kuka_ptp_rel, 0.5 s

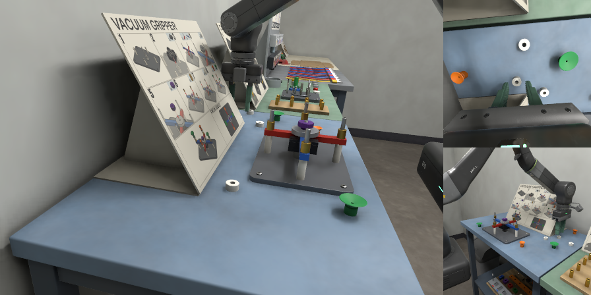R joints 10 55 67 0 59 76, 644 -165 42, -1 0 -100, -100 -8 1, 35. Torso joints 469. Camera 426 703 257, 27 -89 -36, -95 -31 5

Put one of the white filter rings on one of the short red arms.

PTP_REL {A1 0.14, A2 0.59, A3 -0.01, A4 0.33, A5 -0.70, A6 0.06}
